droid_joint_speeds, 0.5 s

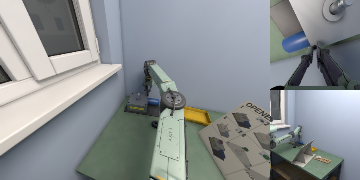R joints 10 103 -90 40 -83 97 -133, 912 122 102, 5 0 -100, 29 96 2, 8. Torso joints 602. Base. Camera 242 27 535, 82 26 -51, 30 -95 0

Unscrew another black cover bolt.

[0.00, 0.00, 0.02, 0.03, -0.02, 0.00, -1.07, 0.86, 0.000, 0.000, 0.000, 0.000]
